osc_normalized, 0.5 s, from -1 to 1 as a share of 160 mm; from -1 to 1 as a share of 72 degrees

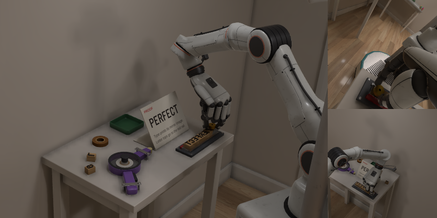R 596 -16 50, 0 1 -100, -92 -38 0, 4, tips 8 48 176, 33 82 178, 10 64 99, -14 59 88, -31 57 80. Camera -776 1041 993, 76 -47 -46, -50 -87 6

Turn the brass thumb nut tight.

[0.000, 0.000, 0.000, 0.000, 0.000, 0.000, 1.00, 0.017, -0.052, 0.004, -0.035, 0.058, 0.017, 0.000, 0.000, 0.000, 0.000, 0.000, 0.000, 0.000, 0.000, 0.000]
